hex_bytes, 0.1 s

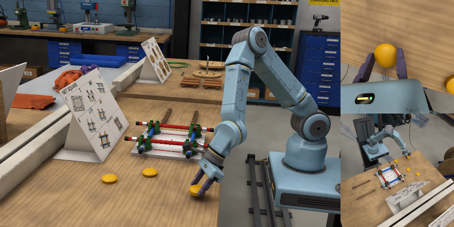R 101 582 1074, -53 84 -15, -28 0 96, 51. Camera 616, 1 31 95, 100 -4 0

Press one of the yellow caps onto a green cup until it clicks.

7F18F7770800800800692
